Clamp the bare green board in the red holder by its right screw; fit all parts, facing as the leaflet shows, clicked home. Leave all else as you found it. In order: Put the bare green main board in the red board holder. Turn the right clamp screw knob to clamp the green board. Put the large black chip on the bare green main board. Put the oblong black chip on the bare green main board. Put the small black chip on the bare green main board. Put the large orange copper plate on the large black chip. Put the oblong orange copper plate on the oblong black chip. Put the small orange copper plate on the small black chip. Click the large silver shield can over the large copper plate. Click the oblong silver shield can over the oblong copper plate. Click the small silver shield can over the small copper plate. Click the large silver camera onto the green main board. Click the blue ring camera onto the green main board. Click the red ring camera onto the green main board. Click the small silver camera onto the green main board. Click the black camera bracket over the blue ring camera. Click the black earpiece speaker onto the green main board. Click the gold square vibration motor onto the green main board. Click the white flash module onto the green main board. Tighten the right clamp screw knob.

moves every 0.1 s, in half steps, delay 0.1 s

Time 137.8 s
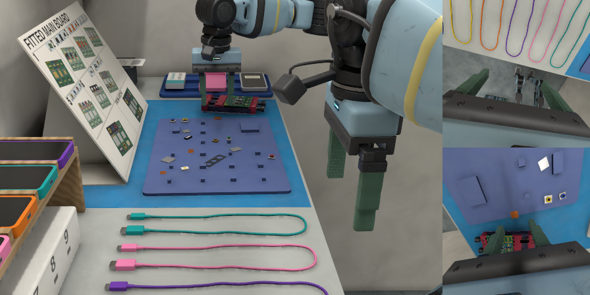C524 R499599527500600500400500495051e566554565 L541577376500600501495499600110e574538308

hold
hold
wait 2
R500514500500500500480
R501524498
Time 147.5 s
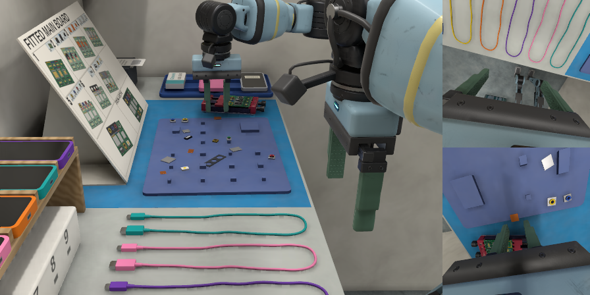C524 R499603527500600500400500494031e566556565 L541577376500600501495499600110e574538308

hold
R500500500
hold
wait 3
R500488500500500500504
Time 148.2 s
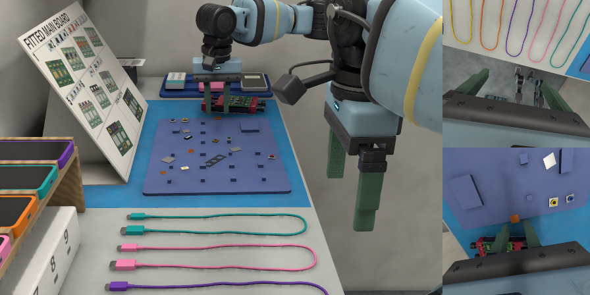C524 R500604527500600500400500494031e567556565 L541577376500600501495499600110e574538308

R500476500500500500520e502486501
R500472500
R500478500
R500488500
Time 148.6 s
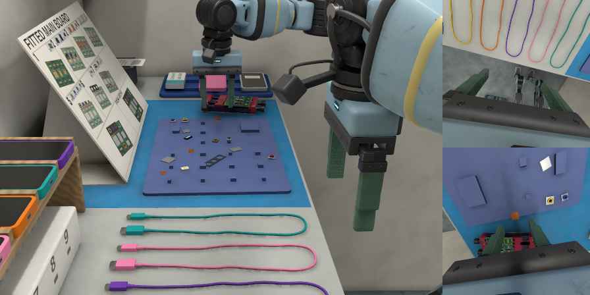C524 R500599527500600500400500495051e566554565 L542577376500600501495499600110e574538308

hold
hold
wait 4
R500512500500500500480
R500524500
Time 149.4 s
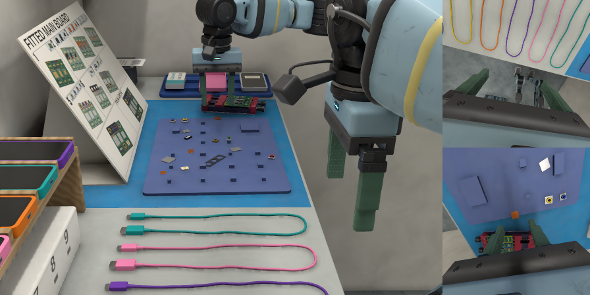C524 R500599527500600500400500494051e566554565 L541577376500600501495499600110e574538308

R500528500
R500522500
R500512500
hold
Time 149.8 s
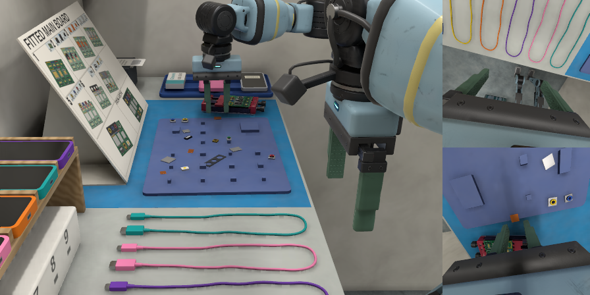C524 R499604527500600500400500494031e566556565 L541577376500600501495499600110e574538308

hold
hold
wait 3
R500488500498502499504
R500476500498502499520
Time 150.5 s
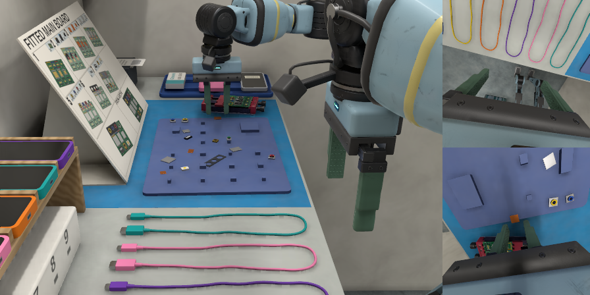C524 R499604527500600500400500494031e567556565 L541577376500600501495499600110e574538308

R498474499500500500500
R500478500
hold
R500496500
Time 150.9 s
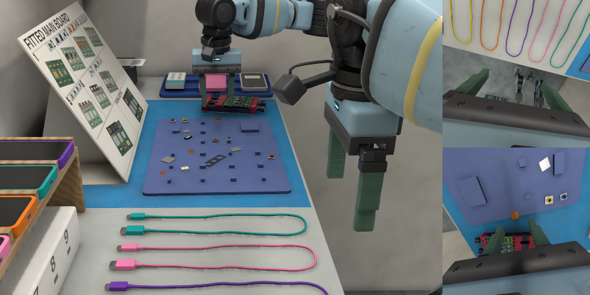C524 R500599527500600500400500495051e566554565 L541577376500600501495499600110e574538308

hold
hold
hold
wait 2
R500512500500500500480
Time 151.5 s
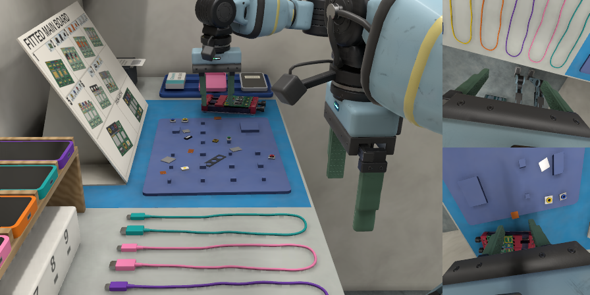C524 R500599527500600500400500495051e566554565 L541577376500600501495499600110e574538308

R500524500
R500528500
R500522500
R500512500
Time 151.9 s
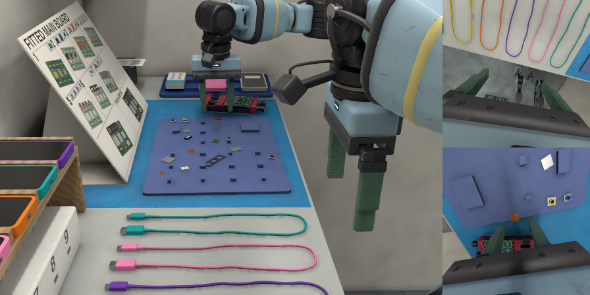C524 R499603527500600500400500495051e566556565 L541577376500600501495499600110e574538308

hold
hold
hold
hold
hold
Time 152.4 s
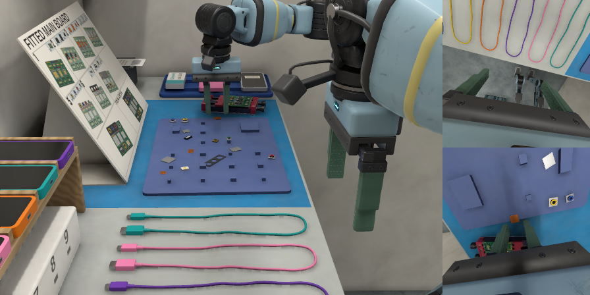C524 R499604527500600500400500495031e566556565 L541577376500600501495499600110e574538308

hold
R500488500500500500504
R500476500500500500520
R500474500
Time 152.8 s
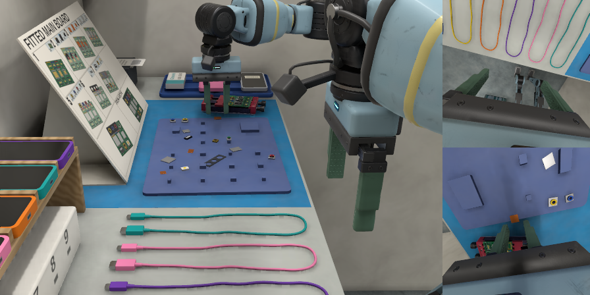C524 R499603527500600500400500495035e566556565 L541577376500600501495499600110e574538308

R500480500e500486500
R498488499
hold
R500500500
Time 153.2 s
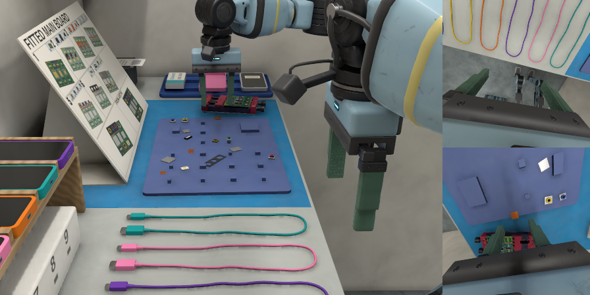C524 R499599527500600500400500495051e566554565 L541577376500600501495499600110e574538308

hold
hold
hold
hold
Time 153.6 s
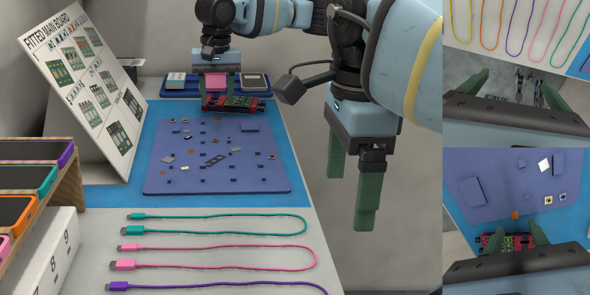C524 R499599527500600500400500495051e566554565 L541577376500600501495499600110e574538308

R502512501500500500480
R502524501
R502528501
R502522501
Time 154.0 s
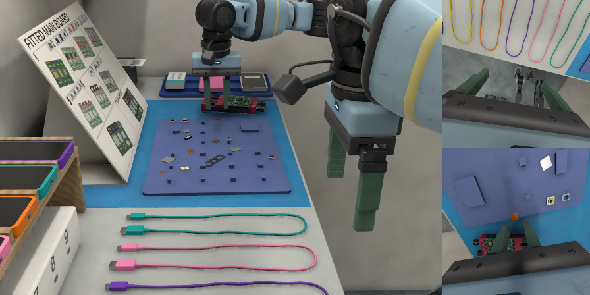C524 R499602527500600500400500495031e566555565 L541577376500600501495499600110e574538308

R500512500
hold
hold
hold
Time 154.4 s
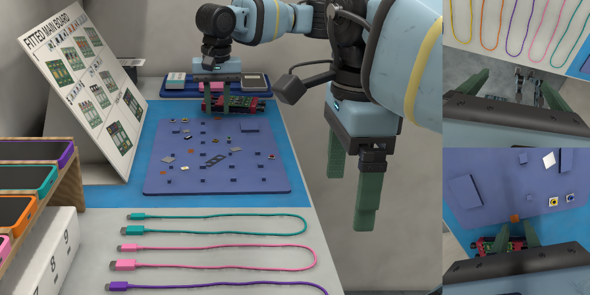C524 R499604527500600500400500495031e567556565 L541577376500600501495499600110e574538308

hold
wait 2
R500504500500500500491
R499508502
R499510502
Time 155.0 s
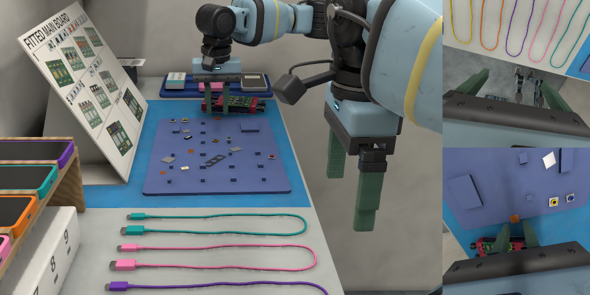C524 R499605527500600500400500495022e567556565 L541577376500600501495499600110e574538308

R500510500
hold
R500504500
R500502500
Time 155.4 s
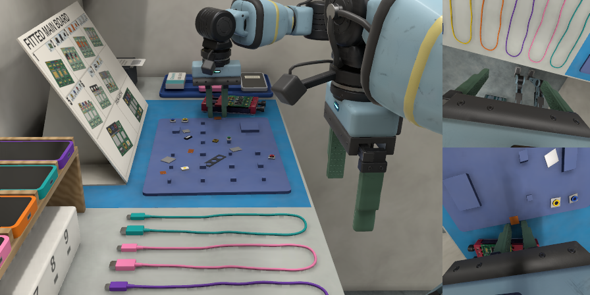C524 R499606527500600500400500495022e567557565 L541577376500600501495499600110e574538308

R501500498
hold
hold
hold
R500500500502500501497
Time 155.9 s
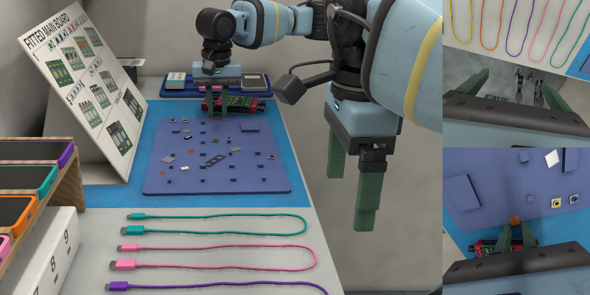C524 R500606527500600500400500495022e567557565 L541577376500600501495499600110e574538308

hold
hold
R500500500500500500497
hold
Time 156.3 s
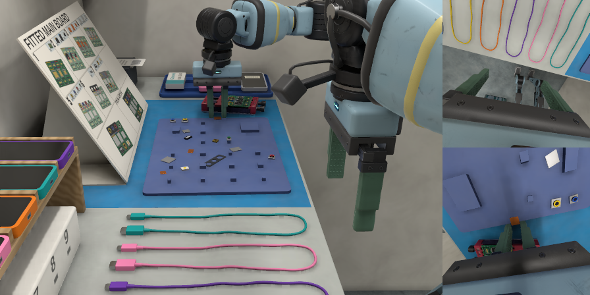C524 R500606527500600500400500495017e567557565 L541577376500600501495499600110e574538308

R500500500500500500497
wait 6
R500498500
R500494500
R498486499
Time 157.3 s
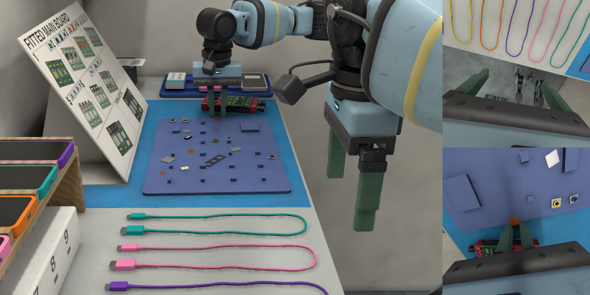C524 R500606527500600500400500495016e567557565 L541577376500600501495499600110e574538308

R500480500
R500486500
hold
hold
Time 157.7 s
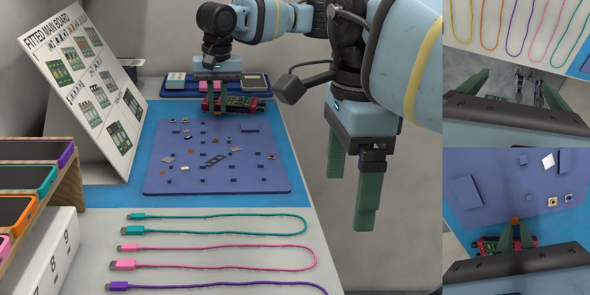C524 R500603527500600500400500495016e567556565 L541577376500600501495499600110e574538308

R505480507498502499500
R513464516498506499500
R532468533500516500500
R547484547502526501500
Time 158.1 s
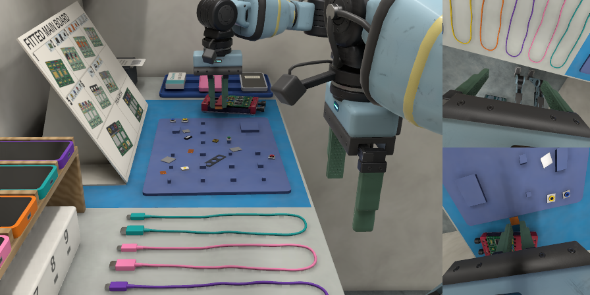C524 R501599528500600500400500497017e568554566 L541577376500600501495499600110e574538308

R550494550500526500508
R542502544500522500500
R528510530500516500500
R518514517500510500500
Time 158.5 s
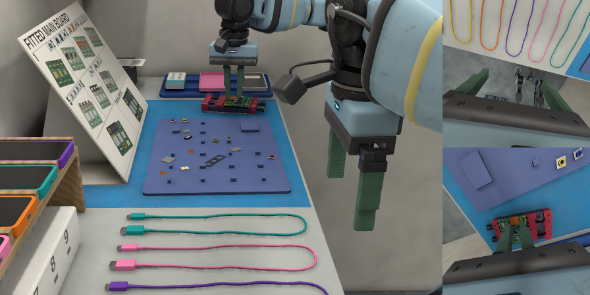C524 R509597537499600500401499513017e579554573 L542577376500600501495499600110e574538308

R509512507
hold
hold
hold
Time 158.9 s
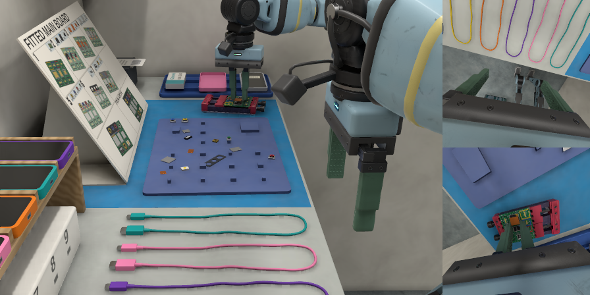C524 R513600541499600500402499519016e582554574 L541577376500600501495499600110e574538308

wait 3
R498502499
R498504499
R500506500
R500506500
R500504500
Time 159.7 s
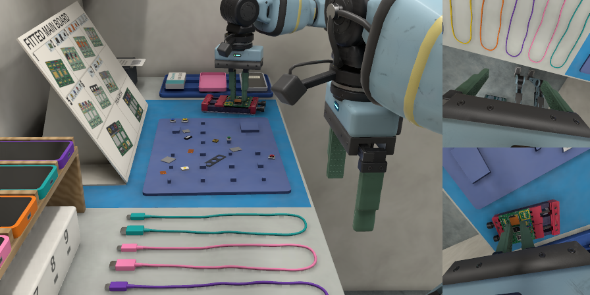C524 R513600541499600500402499519016e582555574 L541577376500600501495499600110e574538308

R500504500
hold
hold
hold
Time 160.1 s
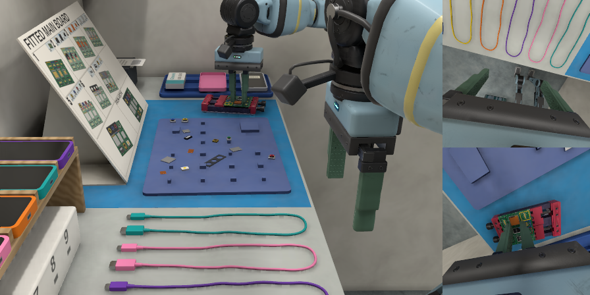C524 R513601541499600500402499519016e582555574 L541577376500600501495499600110e574538308

R500498500
hold
hold
hold
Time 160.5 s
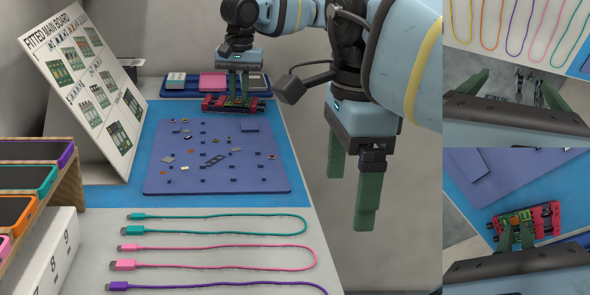C524 R513601541499600500402499519016e582555574 L541577376500600501495499600110e574538308

R500502500
hold
hold
hold
R500500500498500499507
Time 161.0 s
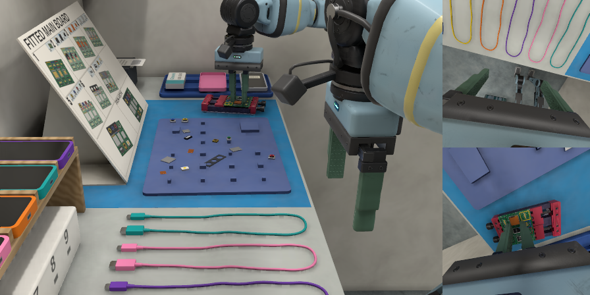C524 R513601541499600500402499519016e582555574 L541577376500600501495499600110e574538308

R500500500498500499510
R500500500500500500505
hold
hold
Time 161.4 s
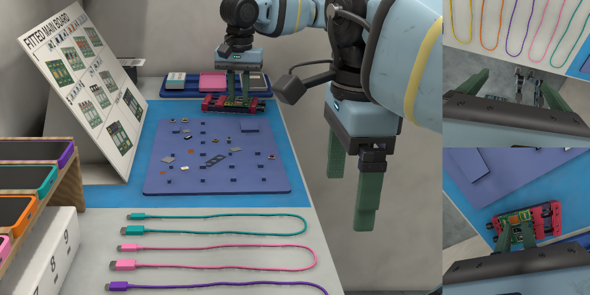C524 R513601541500600500402500519021e582555574 L541577376500600501495499600110e574538308

R500498500500500500508
R500488500
R500480500
R500484500
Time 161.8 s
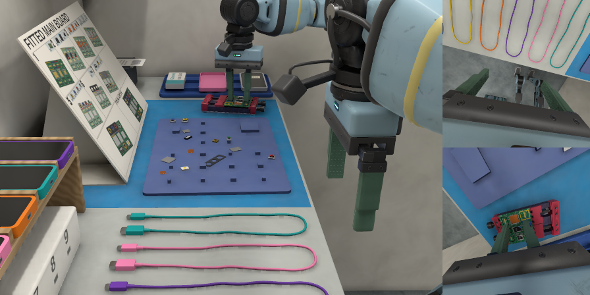C524 R513600541500600500402500519029e582555574 L541577376500600501495499600110e574538308

hold
hold
hold
hold
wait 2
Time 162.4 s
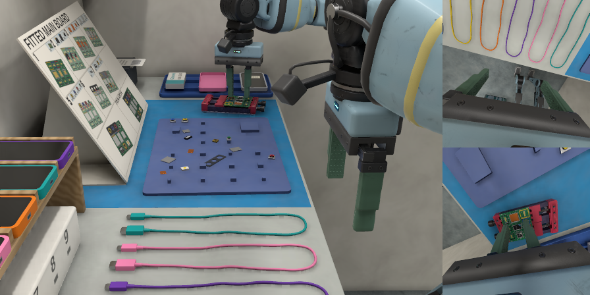C524 R513598541500600500402500519029e582554574 L541577376500600501495499600110e574538308

R488492470500498500500e477492490
R476486437497498500471e455490477
R464488410496496502500e441494465
R458496392494494501500
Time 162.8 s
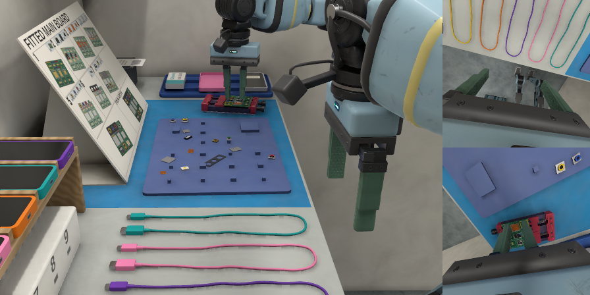C524 R509596532499600498402500518016e577553572 L542577376500600501495499600110e574539308

R456502385494494501500
R456502383493496502500
R456500383493496502500e430500437
R456500383493494502500e429498425
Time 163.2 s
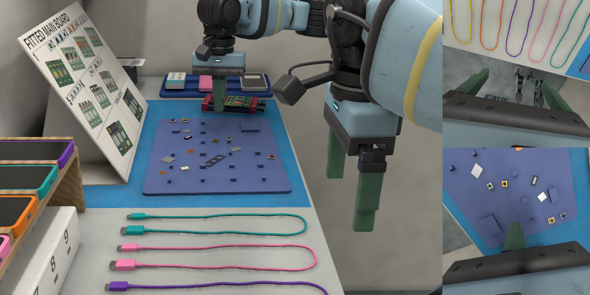C524 R500596507499600494401500514000e561554560 L541577376500600501495499600110e574538308

R456498385493494502500e436498423
R456498388492494501500e444496422
R463506402494496501500
R468508418496496502500
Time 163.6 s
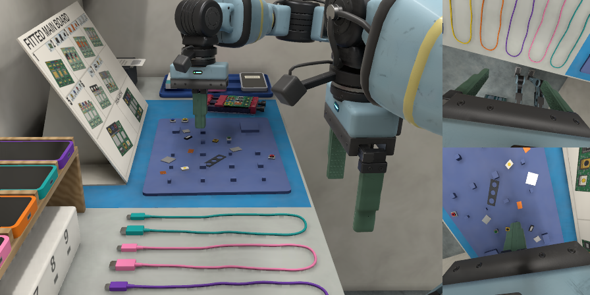C524 R491596482499599489400501510000e547553544 L542577376500600501495499600110e574538308

R478522447
R490532471
R496524489
R498508499499500502500
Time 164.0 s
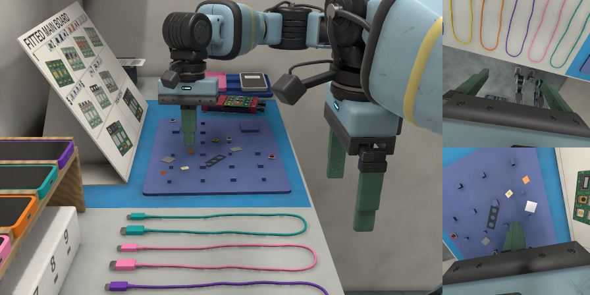C524 R487601472499599488400500508000e541556533 L541577376500600501495499600110e574538308

hold
hold
hold
hold
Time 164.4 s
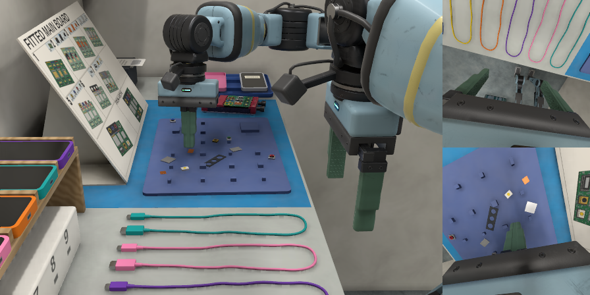C524 R487601472499599487400500509000e542556533 L541577376500600501495499600110e574538308

hold
R500512497500502500500
R498524496500504500500
R498524496
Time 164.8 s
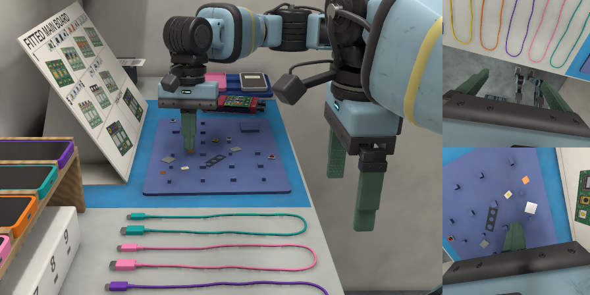C524 R487603472499599487400500509000e542557533 L542577376500600501495499600110e574538308

R498516499
R500508500
hold
hold
R502502507
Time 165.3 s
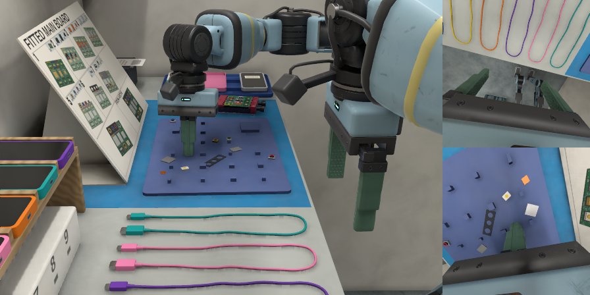C524 R486606471498599487401500510000e541558533 L542577376500600501495499600110e574538308

R503502512
R502502517
R502502514
R502502514
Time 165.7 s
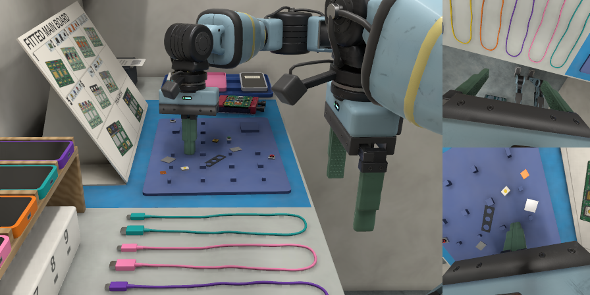C524 R487606473498599487401500510000e542559535 L542577376500600501495499600110e574538308

R502502514
R502502514
R500502516
R502502514
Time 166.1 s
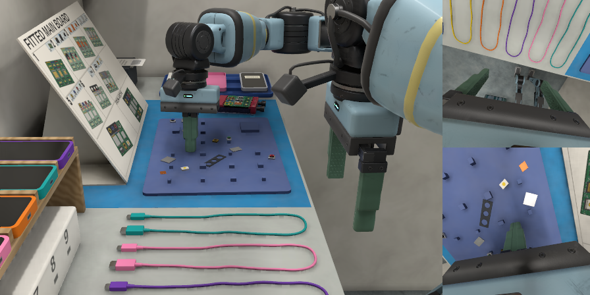C524 R487606476498599487401500510000e543559537 L542577376500600501495499600110e574538308

R502502514
R502502514
R502502514
R502502514
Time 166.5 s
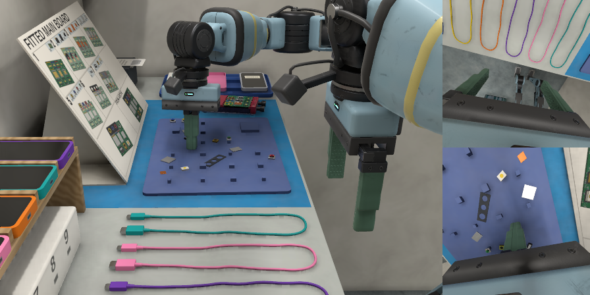C524 R487606480498599487401500510000e544559539 L542577376500600501495499600110e574538308

R500502513498504499500
R499502514498516499500e505496509
R499502514500530500500e505494509
R497502513502536501500e505498509
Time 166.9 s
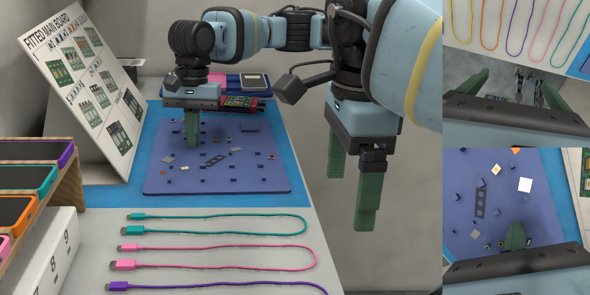C524 R487606483498599487402500518000e546559541 L541577376500600501495499600110e574538308

R497502513500536500500e505500509
R499502514500536500500e509496515
R500502516500538500500e509496515
R502502514500538500500
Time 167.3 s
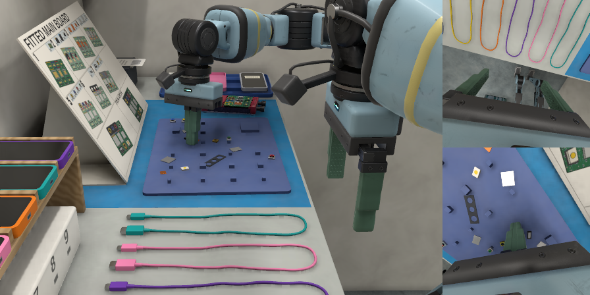C524 R487606485494599488410500544000e547558543 L542577376500600501495499600110e574538308

R502502514500536500500
R504502514500530500500
R506502515501520498500
R507502513501510498500
